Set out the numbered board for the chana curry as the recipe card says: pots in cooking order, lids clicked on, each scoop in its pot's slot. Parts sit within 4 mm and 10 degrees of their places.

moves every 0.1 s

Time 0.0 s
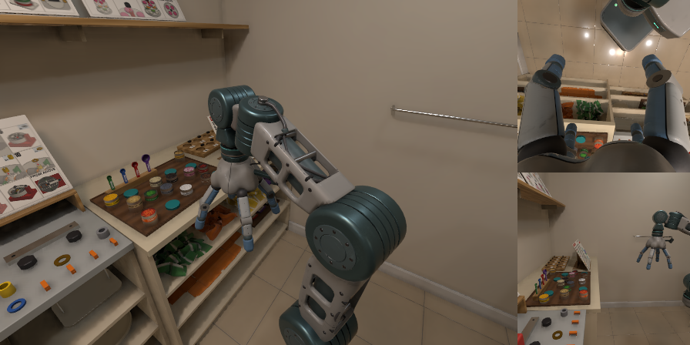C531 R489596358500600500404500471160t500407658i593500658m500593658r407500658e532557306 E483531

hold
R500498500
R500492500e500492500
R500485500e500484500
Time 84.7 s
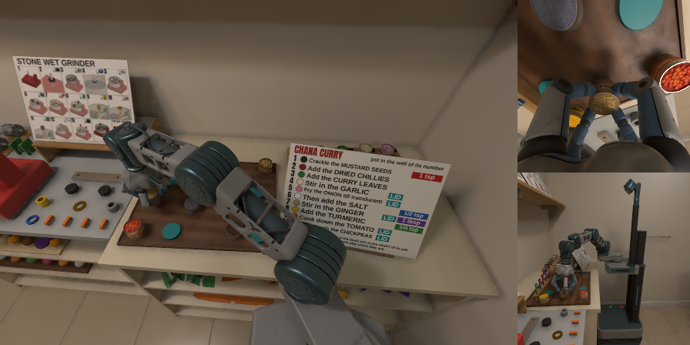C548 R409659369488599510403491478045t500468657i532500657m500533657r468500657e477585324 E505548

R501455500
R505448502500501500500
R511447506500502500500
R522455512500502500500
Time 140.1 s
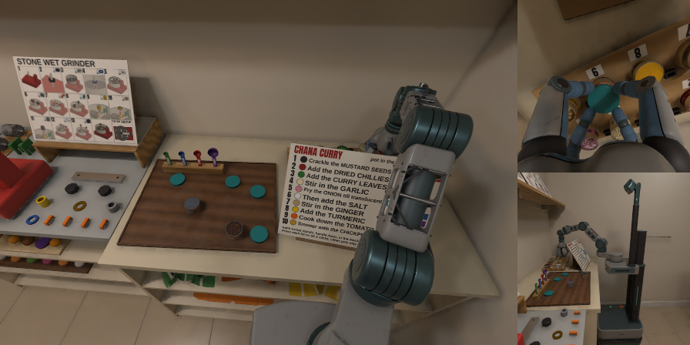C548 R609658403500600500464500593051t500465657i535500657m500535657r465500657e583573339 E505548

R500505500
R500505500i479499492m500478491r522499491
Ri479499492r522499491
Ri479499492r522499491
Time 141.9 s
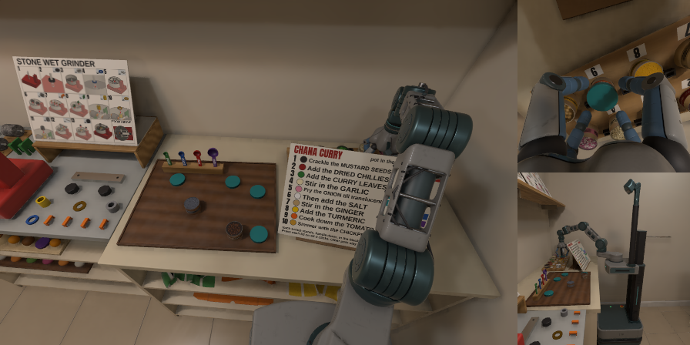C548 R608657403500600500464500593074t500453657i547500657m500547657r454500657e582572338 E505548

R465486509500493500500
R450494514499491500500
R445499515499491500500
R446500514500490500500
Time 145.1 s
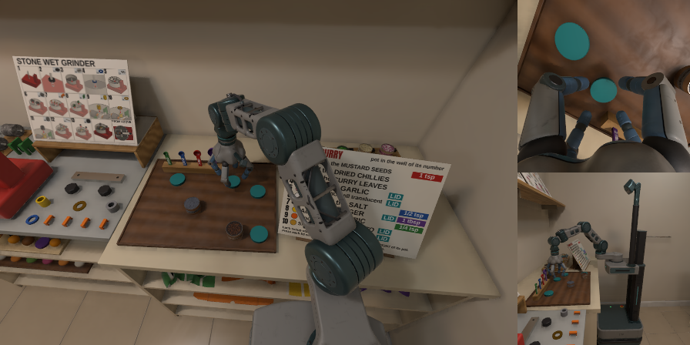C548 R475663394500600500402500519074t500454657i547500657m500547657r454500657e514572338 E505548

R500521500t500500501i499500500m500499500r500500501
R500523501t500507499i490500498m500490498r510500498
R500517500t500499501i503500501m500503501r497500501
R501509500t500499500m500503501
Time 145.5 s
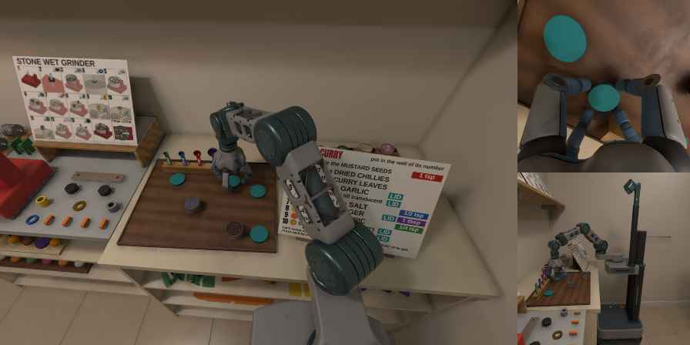C548 R475671394500600500402500519064t500458657i540500656m500540656r460500656e513575340 E505548

hold
Rt500498500
Rm500502500
hold
Rt500512500i488500500m500488500r512500500
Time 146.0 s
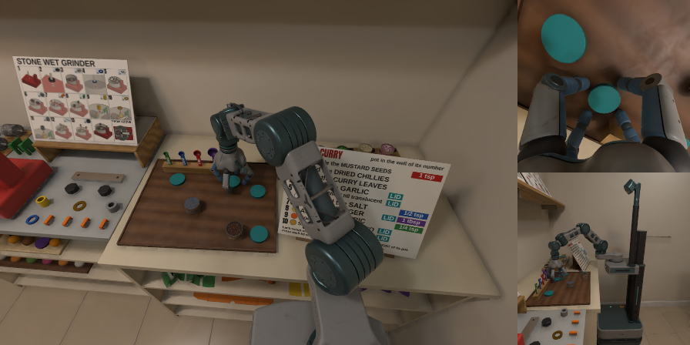C548 R475671394500600500402500519072t500455657i544500658m500545657r455500657e513575341 E505548

Rm500488500
R501495500t500512500i487500500m500488500r512500500
R503485501500501500500t500501499i497500499m500497499r502500499
R514479505500502500500t500503498i493500497m500493497r506500497
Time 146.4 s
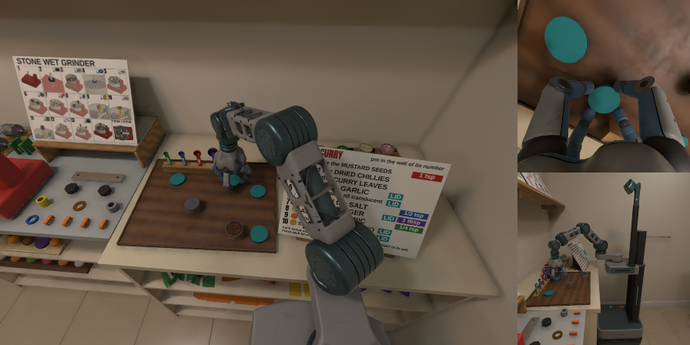C548 R476669394500600500402500519054t500464658i536500659m500537658r464500658e514574340 E505548

R532480511500505500500t500507497i488500495m500488495r511500496
R547486517500507500500
R554489519500508500500
R555490518500508500500
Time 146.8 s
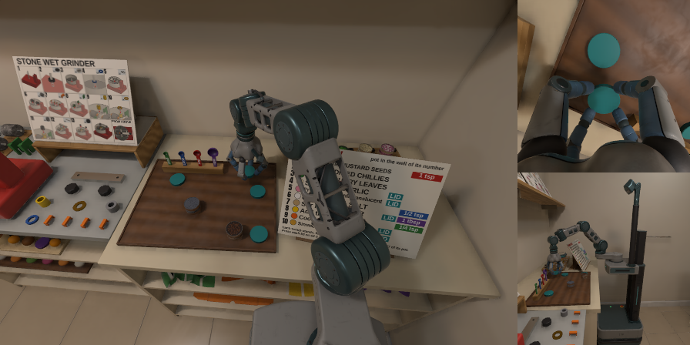C548 R490663399500600500404500526052t500465657i536500657m500536657r464500657e524571340 E505548

R554490518500508500500
R554491519500508500500
R554490519500509500500
R555490519500510500500
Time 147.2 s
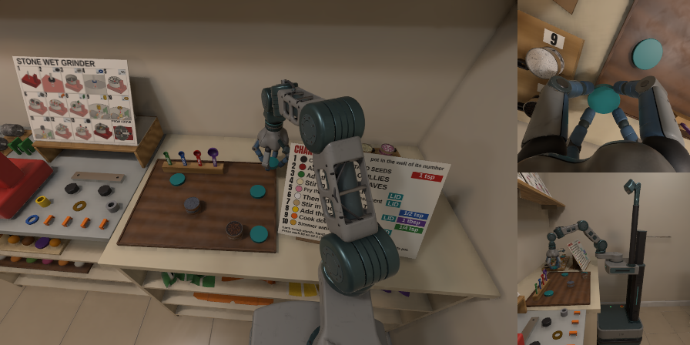C548 R515658408500600500408500539052t500465657i535500657m500536657r464500657e536570342 E505548

R555490519500510500500
R555492517500510499500
R556492514500510499500
R557493511500510500500
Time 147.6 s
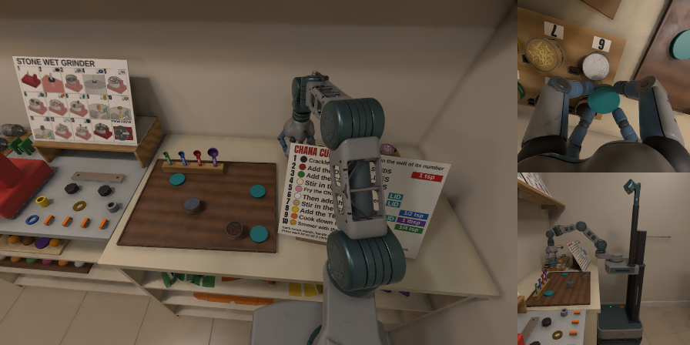C548 R538655415500600500415500552052t500465657i535500657m500536657r464500657e547571345 E505548

R558494507500510500500
R558495504500510500500
R557495500500510499500
R558497496500510499500
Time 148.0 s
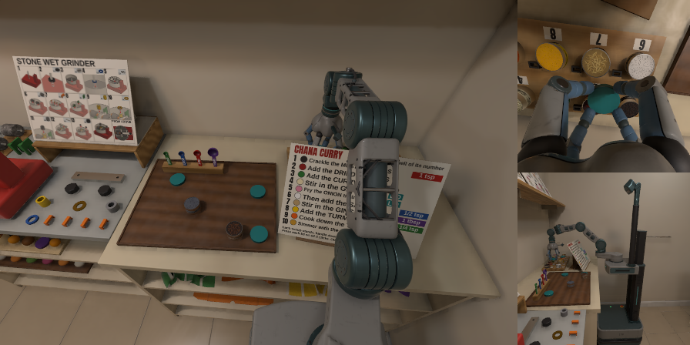C548 R559652417500600500422500563052t500465657i535500657m500536657r464500657e559573346 E505548

R558498492500510500500
R558499490500510500500
R557499488501509500500
R556500487500509499500
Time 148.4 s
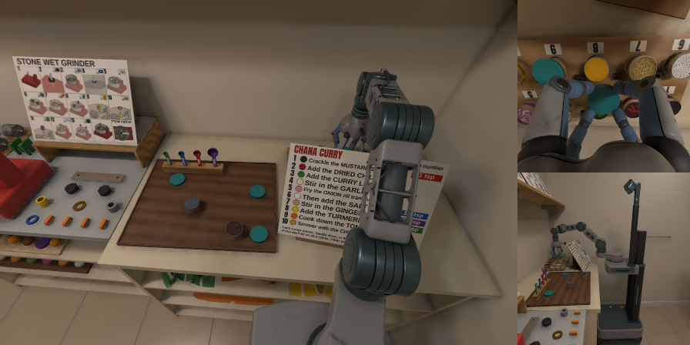C548 R586652413500600500433500574052t500465657i535500657m500536657r464500657e571573344 E505548

R557500487500509499500
R557500487500509500500
R557500487500509500500
R556500487500508500500
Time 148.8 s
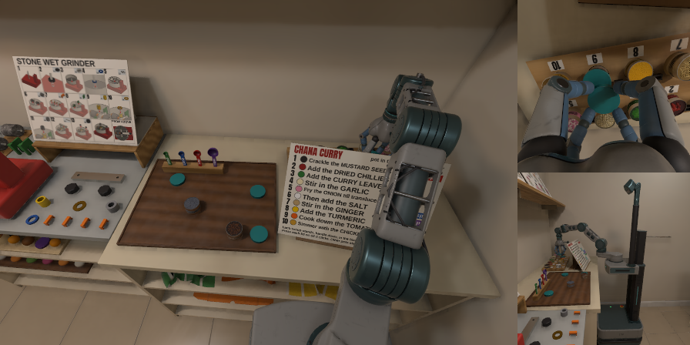C548 R610652408500600500443500582052t500465657i535500657m500536657r464500657e583576342 E505548

R554501488500507500500
R548501489500507500500
R537501491500505499500
R522501495500503499500
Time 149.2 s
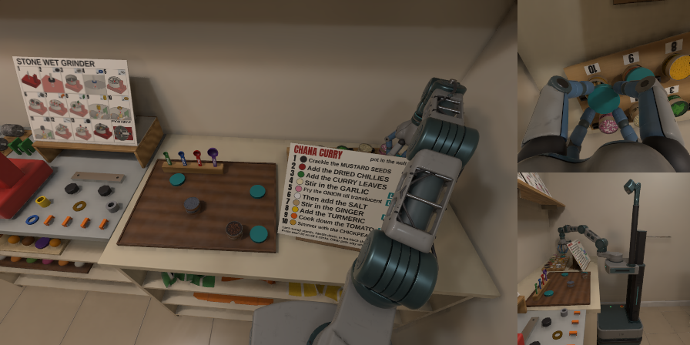C548 R629652403500600500451500587052t500465657i535500657m500536657r464500657e593582341 E505548

R509501498
hold
Ri489499496r511499496
hold
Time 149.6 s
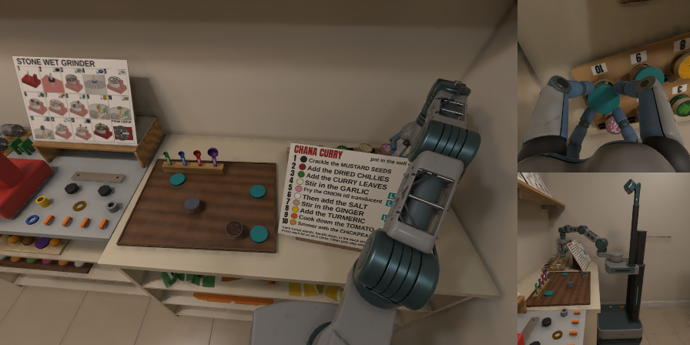C548 R632652403500600500452500588052t500465657i535500657m500536657r464500657e595583341 E505548

hold
hold
R498504498504500498500
R496508496508500496500
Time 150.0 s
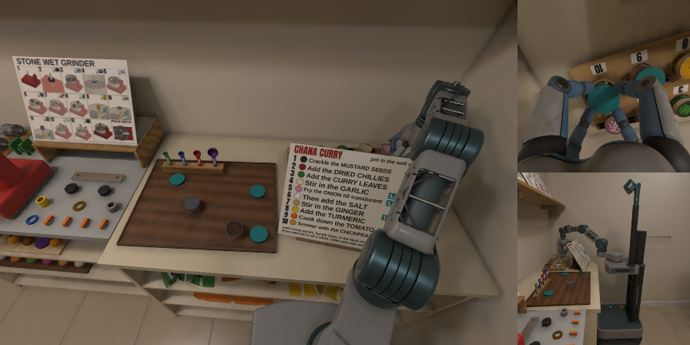C548 R631654402502600503452498588052t500465657i535500657m500536657r464500657e594581339 E505548

R496508494510500494500
R497507496509500494500e493475480
R499506498506500496500e497486487
R501505499
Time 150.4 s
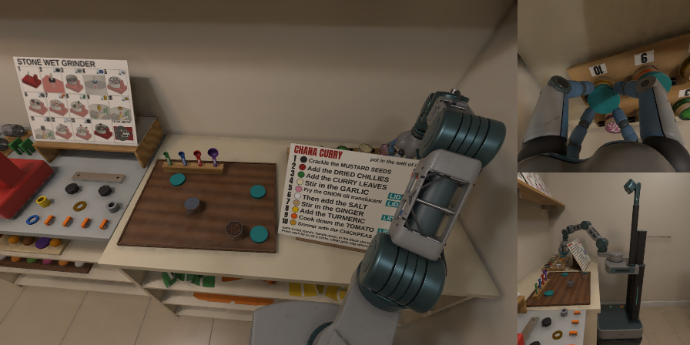C548 R631657401509599514451492587052t500465657i535500657m500536657r464500657e591571333 E505548

hold
R500501502
R502500503
R502501503
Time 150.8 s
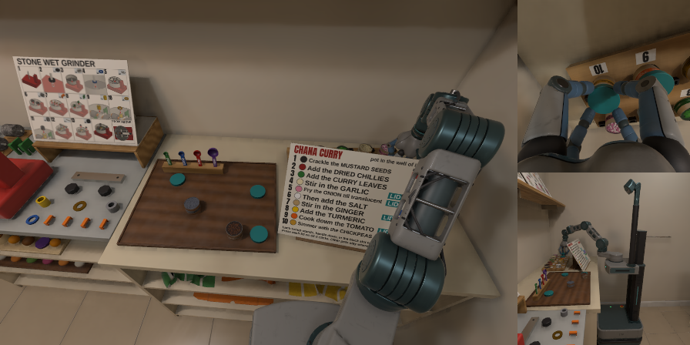C548 R631657402509599514451492587052t500465657i535500657m500536657r464500657e592571333 E505548

R501501503499500501500
R501501502497500502500i489499497m499489497r511499497
R501503502495500503500i489499497m499489497r511499497
R501503502493500504500i489499497m499489497r511499497
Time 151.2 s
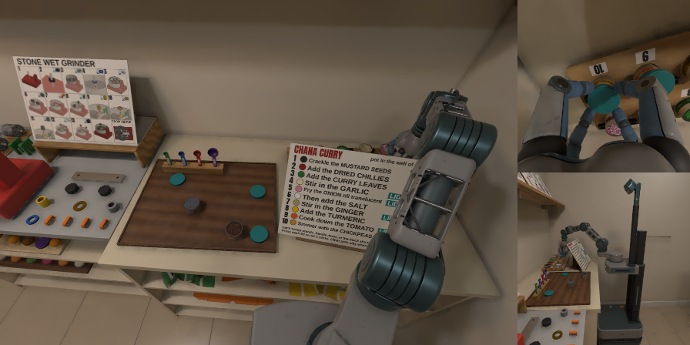C548 R632658403506599510452494587052t500465657i536500657m500536657r464500657e593575336 E505548

R501503502492500505500i489499497m499489497r511499497
R501504502492500505500i489499497m499489497r511499497
R501504501494500503500i489499496m499489496r511499496
R500503500i489499496m499489496r511499496
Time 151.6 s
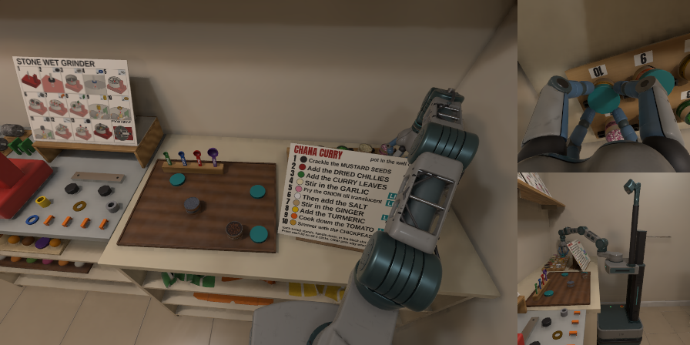C548 R632659403500600499452501588052t500465657i535500657m500536657r465500657e596585341 E505548

Ri489499496m499489496r511499496
Ri489499497m499490497r511499497
Ri489498497m499489497r511498497
Ri489498497m499489497r511498497
Ri489498497m499489497r511498497
R500502500t500511496i483498494m499483494r517498494
R500504500t500514495i479498492m499479492r521498492
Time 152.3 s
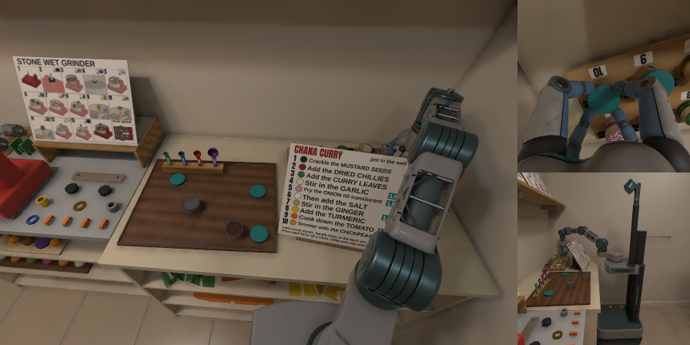C548 R632660403500600499452501588052t500465657i535500657m500536657r465500657e596585342 E505548

R500506500i478498491m499479492r521498491
R500507500i478498491m499479491r521498491
R500508500i479498492m499479492r521498492
Ri479498492m499479492r521498492
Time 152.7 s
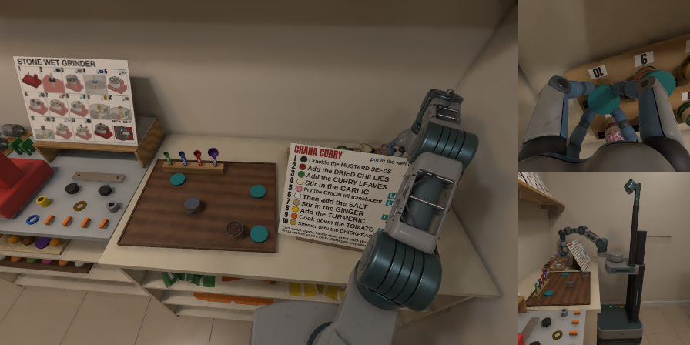C548 R632660403500600499452501588051t500465656i535500657m500535657r465500656e596585342 E505548

R500505501i479498491m499479492r521498492
R499502501i479498491m499479492r521498492
R499498501i479498491m499479492r521498492
R499494500i479498492m499479492r521498492
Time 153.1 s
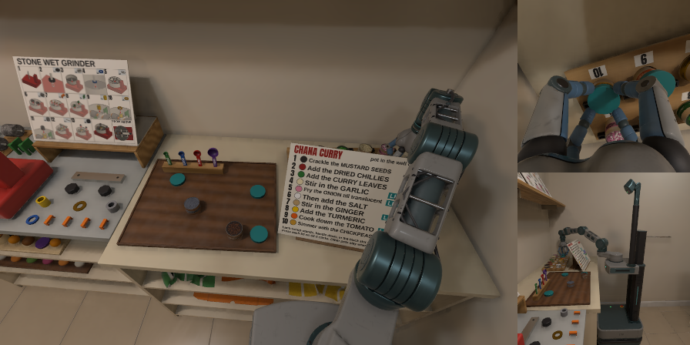C548 R632660403500600499452501588051t500465657i535500657m500535657r465500657e596585342 E505548

R500493500i479498492m499479492r521498492
Ri479498492m499479492r521498492
R500498500i479498492m499479492r521498492
Ri479498492m499479492r521498492
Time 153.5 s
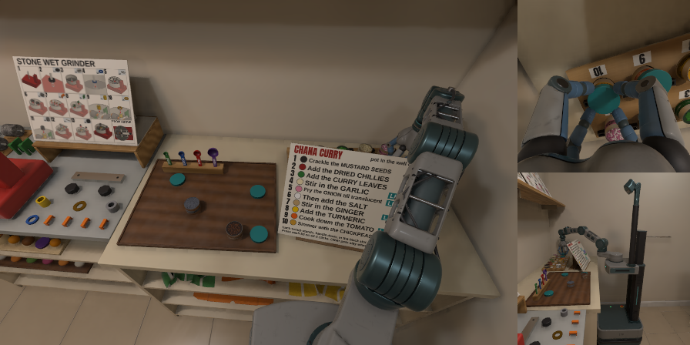C548 R632658403500600499452501588051t500465657i535500657m500535657r465500657e596585341 E505548

R500499500i479498492m499479492r521498492
Ri479498492m499479492r521498492
Ri479498492m499479492r521498492
R500500500i479498492m499479492r521498492
R500502500i479498492m499479492r521498492
R500504500i479498492m499479492r521498492
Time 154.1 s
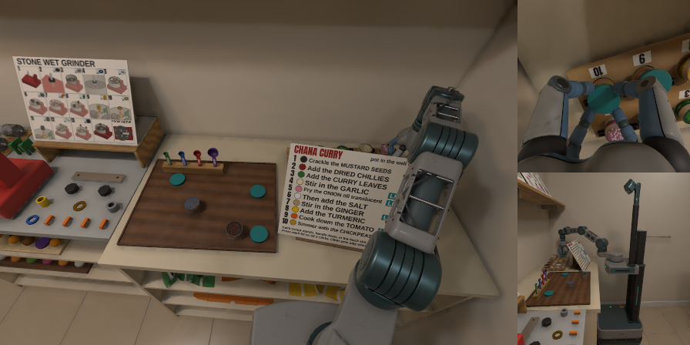C548 R632658403500600499452501588051t500465657i535500657m500535657r465500657e596585342 E505548

R500505500i479498492m499479492r521498492
R500504500i479498492m499479492r521498492
Ri479498492m499479492r521498492
Ri479498492m499479492r521498492
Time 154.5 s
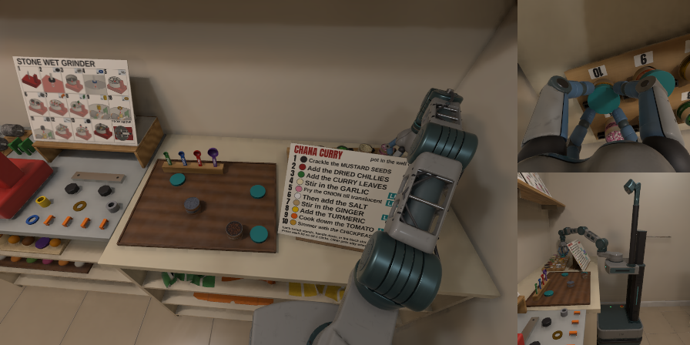C548 R632660403500600499452501588051t500465657i535500657m500535657r465500657e596585342 E505548

Ri479498492m499479492r521498492
Ri479498492m499479492r521498492
Ri480498492m499480492r520498492
Rt500506498i490499497m499490497r510499497
Rt500499500i501500500m500501500r499500500
Rt500498500i502500500m500502500r498500500
Rt500496500i504500500m500504500r496500500
Rt500491500i509500500m500509500r491500500
Rt500490500i509500500m500509500r491500500
Rt500494500
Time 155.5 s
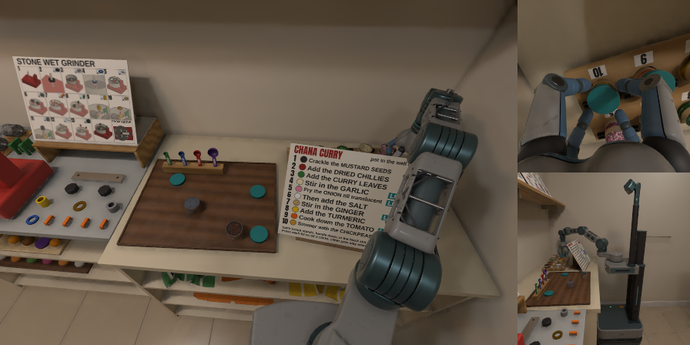C548 R632660403500600499452501588069t500456657i544500657m500544657r457500657e596585342 E505548

hold
R498492500
R494480501500499500500t500500501r500500501
R480478504500497500500
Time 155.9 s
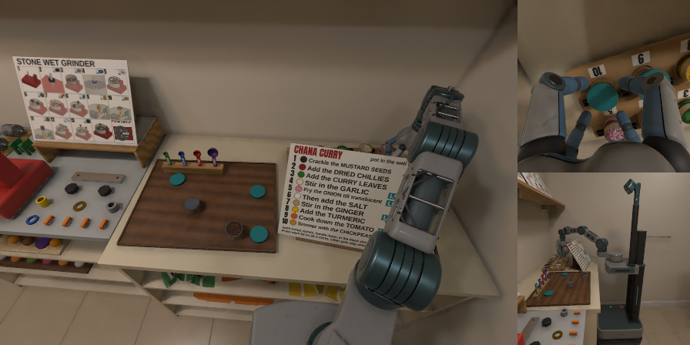C548 R631658403500600499452501588074t500454657i547500657m500546657r454500657e595584341 E505548

R461486508500495500500
R447494512500493500500
R442497513500492500500
R443498512500493501500
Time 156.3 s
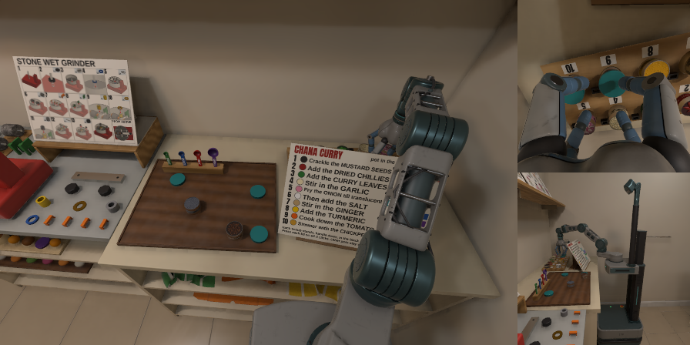C548 R615653406500600499445501584074t500454658i547500657m500547657r454500658e584576342 E505548

R443498511500493501500
R442498512500492500500
R442498512500491500500
R443498512500491500500
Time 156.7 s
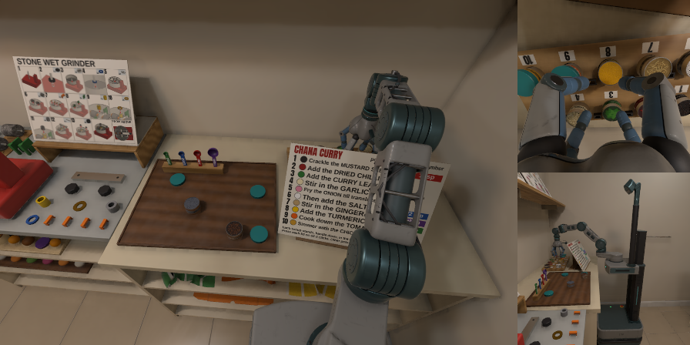C548 R588652412500600499435501576074t500454658i547500657m500547657r454500658e572573343 E505548

R444498512500491501500
R443498512500491501500
R443498512500491500500
R443498512500491500500
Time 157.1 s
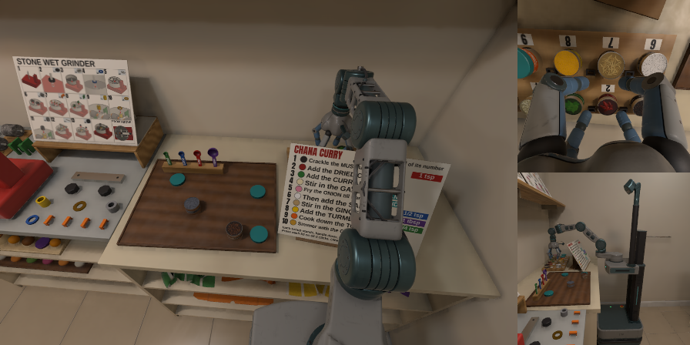C548 R564651417500600499426500567074t500454658i547500657m500547657r454500658e560573346 E505548

R443498511500491500500
R443499508500491500500
R442498505500491500500
R442498499500491500500
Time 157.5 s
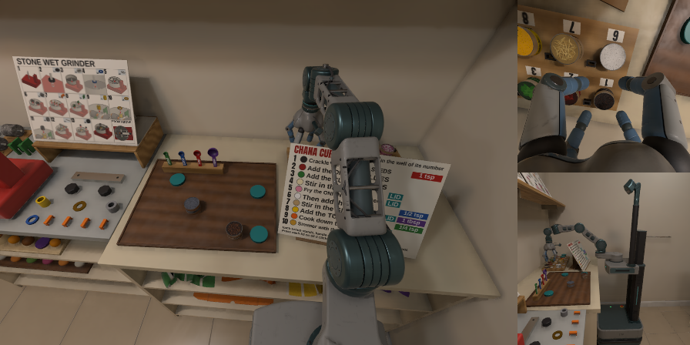C548 R543650420500600499418501558074t500454658i547500657m500547657r454500658e547576349 E505548

R443498493500490501500
R444498486500490501500
R446497481501491500500
R447498475500491500500
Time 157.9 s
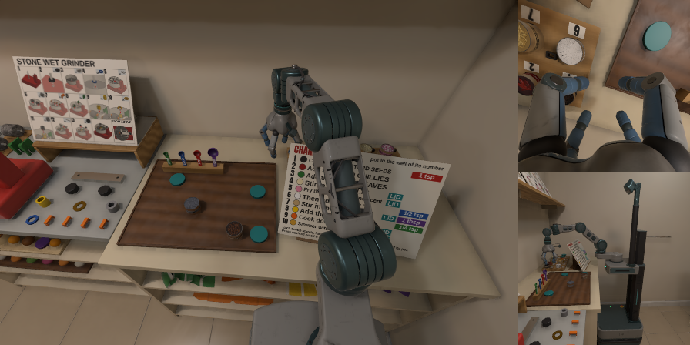C548 R517649415500600500411500545074t500454658i547500657m500547657r454500658e535573346 E505548

R450498470500491500500
R452498467500490500500
R454497466500491501500
R453498465500491501500
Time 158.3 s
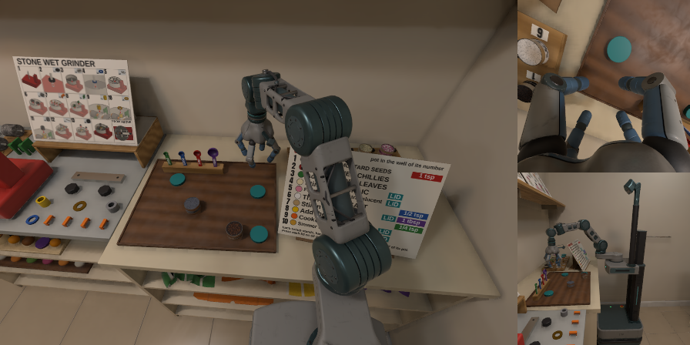C548 R496649402500600500405500532074t500454658i547500657m500547657r454500658e527567338 E505548

R454498465500491500500e484493483
R454498464499491500500
R454498464499491500500
R454498465500491500500
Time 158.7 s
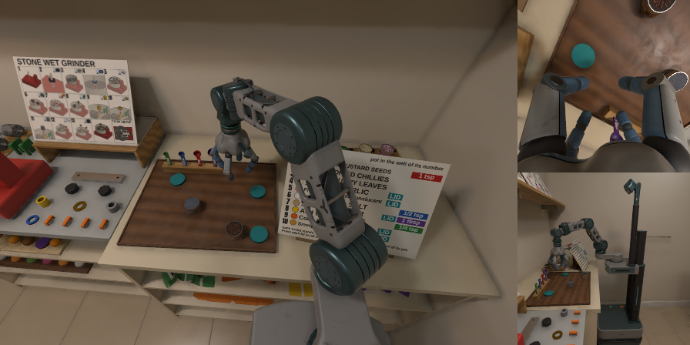C548 R477648387500600500402500520074t500454658i547500657m500547657r454500658e519565331 E505548

R453498465500492500500
R454498464499492501500
R454498464499492501500
R455498465500493500500
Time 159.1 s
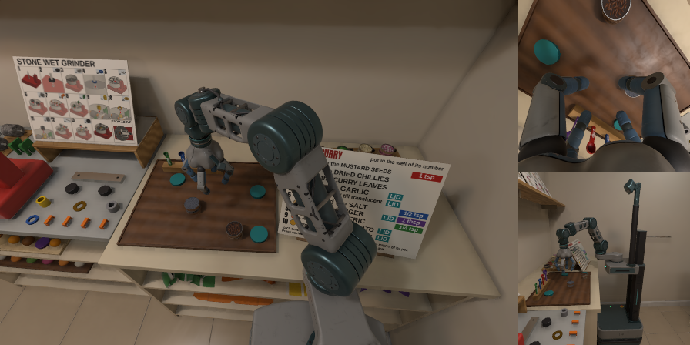C548 R460647374500600500400500510074t500454658i547500657m500547657r454500658e510564325 E505548

R455498466500493500500
R462499471500494500500
R472499479500496500500
R483499487500498500500
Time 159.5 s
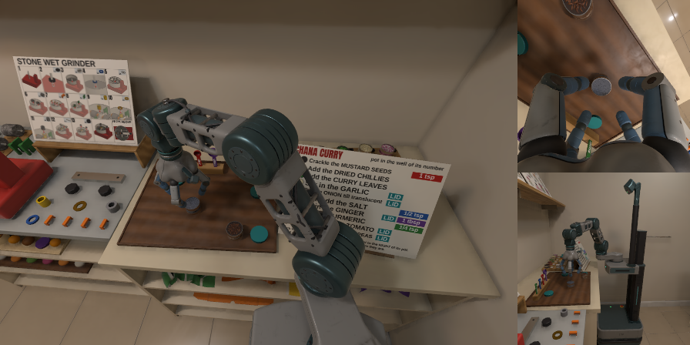C548 R442647360500600500400500500074t500454658i547500657m500547657r454500658e501565321 E505548

hold
hold
hold
hold
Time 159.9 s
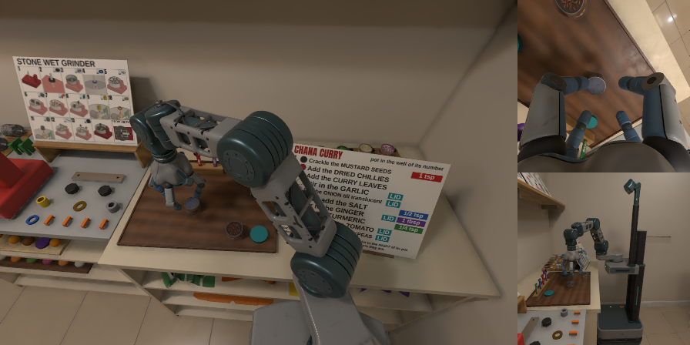C548 R440646359500600500400500499074t500454658i547500657m500547657r454500658e499565320 E505548

hold
B499500503
B496500510
R500500499 B492500521
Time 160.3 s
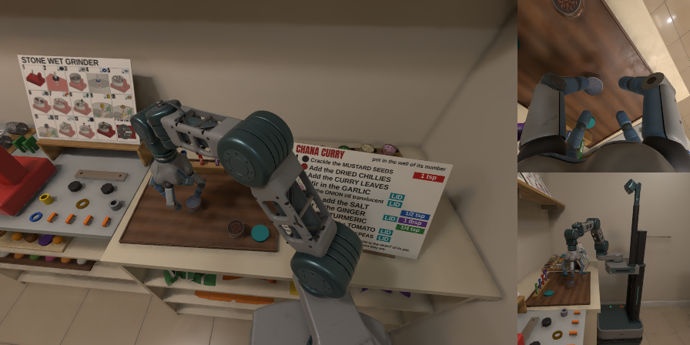C548 R441647359500600500400500500074t500454658i547500657m500547657r454500658e500565320 E505548

R499500498 B487500533
R499499498 B483499543
R499499498 B480499551
B477499558
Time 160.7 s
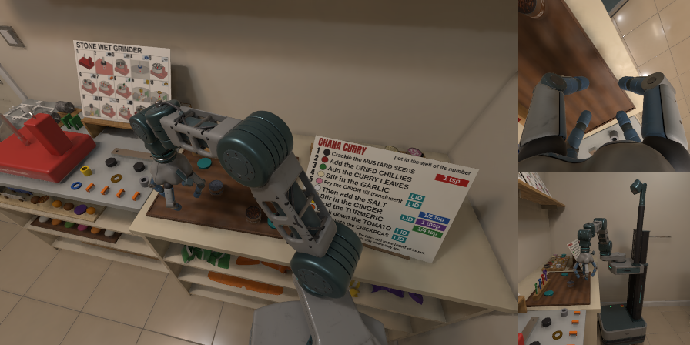C548 R440646358500600500400500499074t500454658i547500657m500547657r454500658e501565322 E505548

B474498564
R500500499 B472498571
B470498574
B469498577
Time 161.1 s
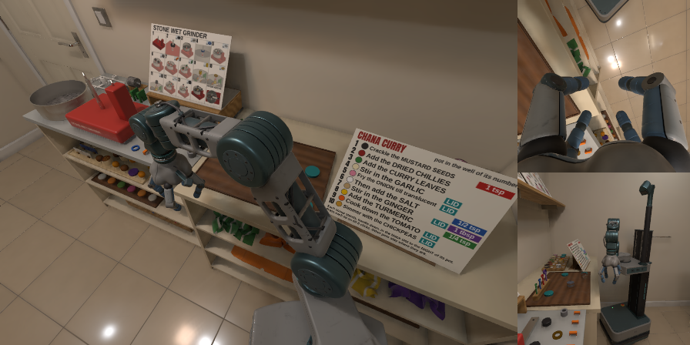C548 R440647358500600500400500500074t500454658i547500657m500547657r454500658e502565323 E505548

R500499500 B468497580
B468497581
R500500499500499500500 B468497578
B469498574
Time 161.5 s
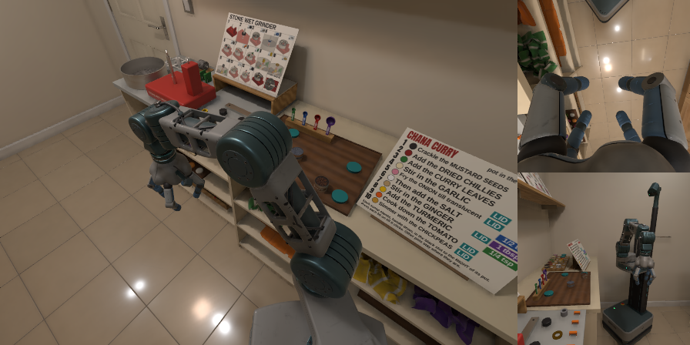C548 R440647358500600500400500499074t500454658i547500657m500547657r454500658e502565323 E505548

B471498570
B473498567
B475498561
B478499552
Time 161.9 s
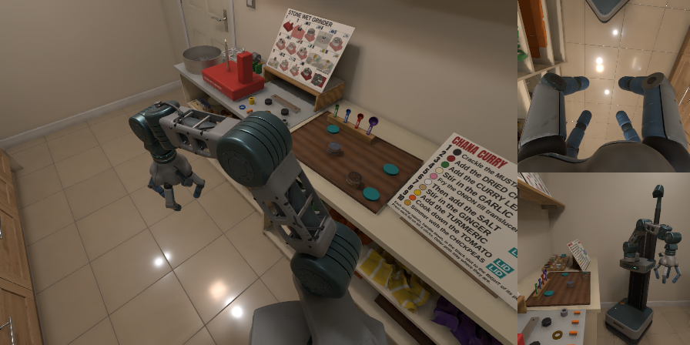C548 R440647358500600500400500499074t500454658i547500657m500547657r454500658e501565322 E505548

R501499501 B482499544
B486499536
R501500501 B489499527
B493499516
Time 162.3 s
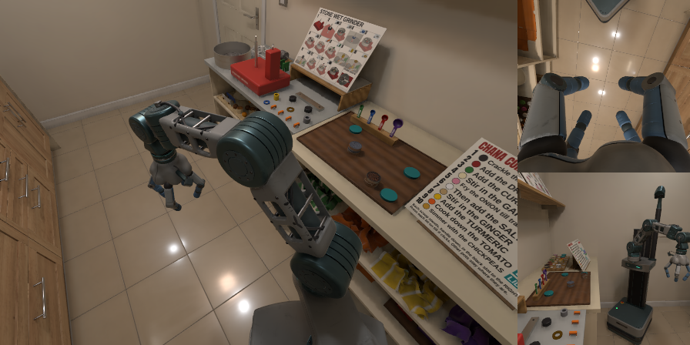C548 R440646359500600500400500499074t500454658i547500657m500547657r454500658e500565321 E505548

R502500502500501501500 B497500505
B498500495
B495500485
B491500475
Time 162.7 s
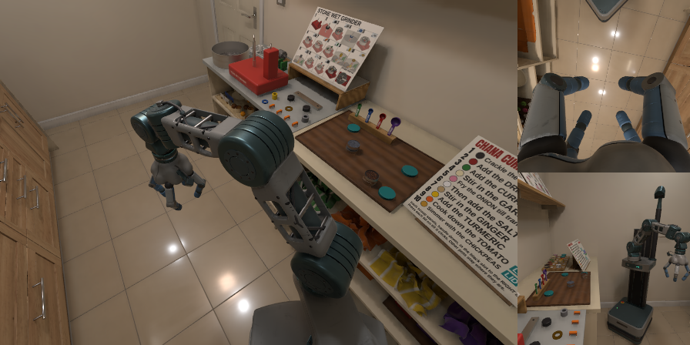C548 R441647359500600500400500500074t500454658i547500657m500547657r454500658e499565320 E505548

R501499499 B487500465
B484500455
R501500501 B481501446
B478501439
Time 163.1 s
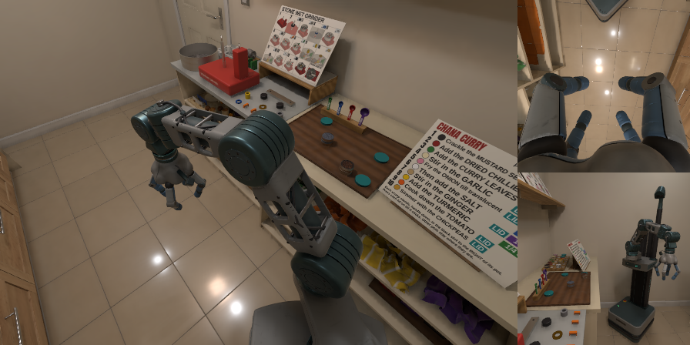C548 R441646359500600500400500500074t500454658i547500657m500547657r454500658e500565320 E505548

R501500500 B475501433
B473502427
R501500500 B472502421
B471502419
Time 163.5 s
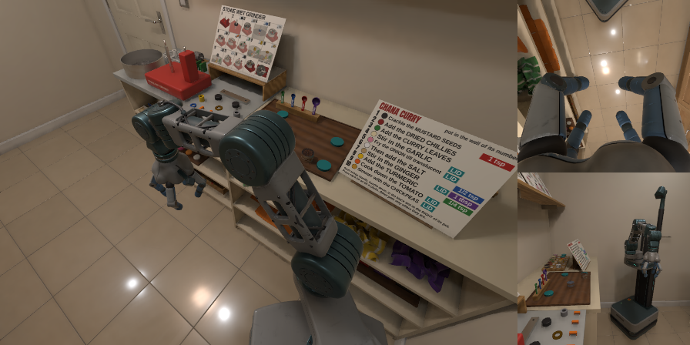C548 R441647359500600500400500500074t500454658i547500657m500547657r454500658e498565320 E505548

B470502418
B469503416
B469503417
B470502420
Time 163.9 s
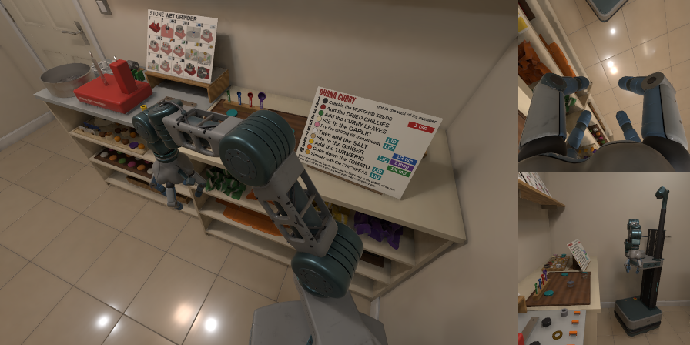C548 R441647359500600500400500500074t500454658i547500657m500547657r454500658e498565320 E505548

B472502425
B474502428
B475502434
B478502442
